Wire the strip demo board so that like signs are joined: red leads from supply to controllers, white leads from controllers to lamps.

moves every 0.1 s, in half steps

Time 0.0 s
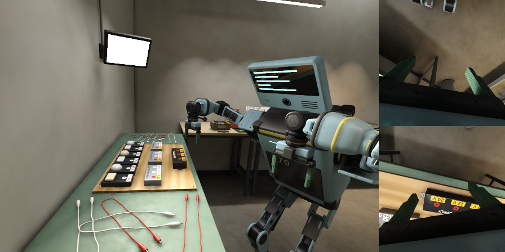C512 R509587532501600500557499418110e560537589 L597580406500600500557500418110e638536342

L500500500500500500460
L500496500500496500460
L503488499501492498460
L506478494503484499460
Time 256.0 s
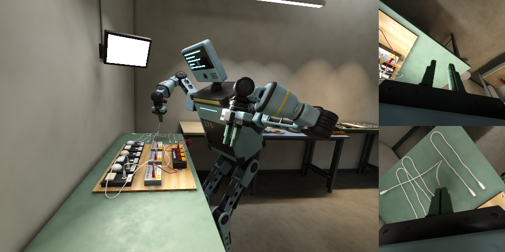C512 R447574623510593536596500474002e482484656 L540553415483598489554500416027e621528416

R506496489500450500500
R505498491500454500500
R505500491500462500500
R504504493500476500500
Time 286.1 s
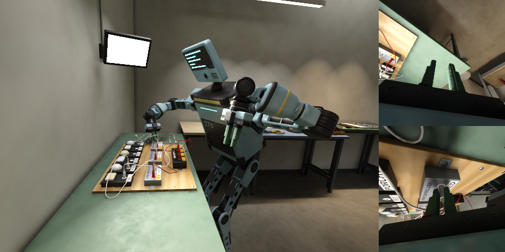C512 R448600571540575448579501561011e467541663 L541553415483598489554500416027e621528416

R499516502
R499510502
R499502502
R499496502
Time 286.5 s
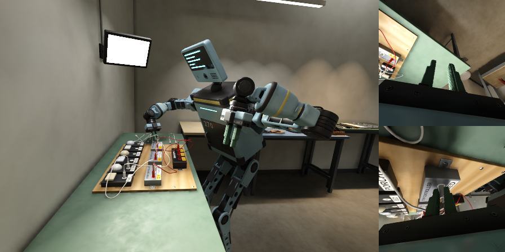C512 R448600571540576448579500561011e467541663 L540553415483598489554500416027e621528416

hold
R500494500
hold
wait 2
R500500500
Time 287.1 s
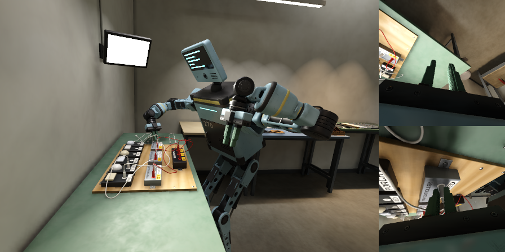C512 R448600571539577449579500561011e467541663 L540553415483598489554500416027e621528416

hold
hold
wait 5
R500500500500500500516
hold
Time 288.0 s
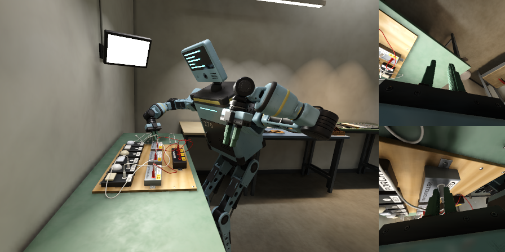C512 R448600571539577449579500561012e467541663 L540553415483598489554500416027e621528416

hold
hold
hold
hold
R496488505
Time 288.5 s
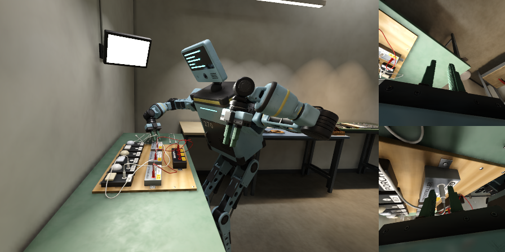C512 R448600571539577449579500561027e467541663 L540553415483598489554500416027e621528416

R492474512
R483456522
R475440532
R462422547
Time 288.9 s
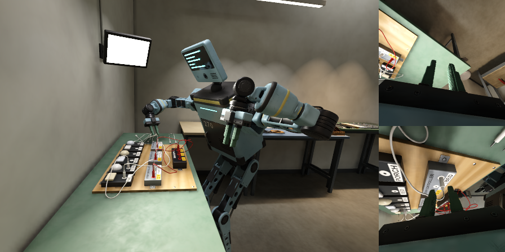C512 R444591576539577449579500561027e468537665 L540553415483598489554500416027e621528416

R452412558504500501500
R442418570517500512500
R438432575531502522500
R438454570539504529500
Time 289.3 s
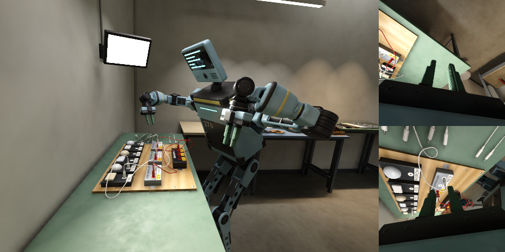C512 R431573592529588461580500560027e470532666 L540553415483598489554500416027e621528416

R441472565544504533500
R445486560546504534500
R446492556546504534500
R449498553547504532500
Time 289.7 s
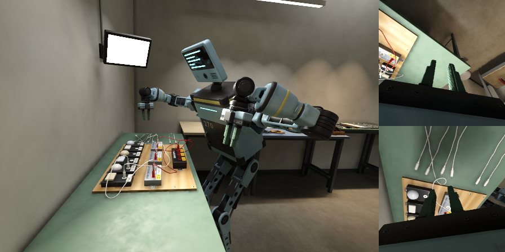C512 R420569603508599488581500559027e467533664 L540553415483598489554500416027e621528416

R452502552547504532500
R453508550547504532500
R455512549547504532500
R458516547547504532500
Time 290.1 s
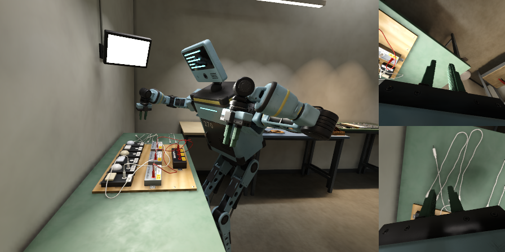C512 R409571616483595526583500556027e464536661 L540553415483598489554500416027e621528416

R458522545547504532500
R461536544547502530500
R463548545545502529500
R466566540540502527500
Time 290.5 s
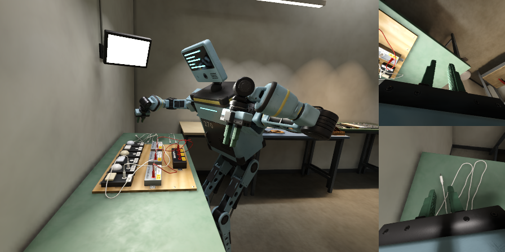C512 R401579625465575555584500554027e463541660 L540553415483598489554500416027e621528416

R473580533533502523500e495528490
R482578524521502513500e493520489
R489566515511500506500e496518492
R493546508
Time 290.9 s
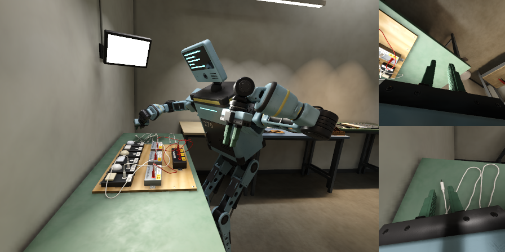C512 R397595630459564565585499553027e462546658 L540553415483598489554500416027e621528416

R498528506
R499512502
hold
hold
hold
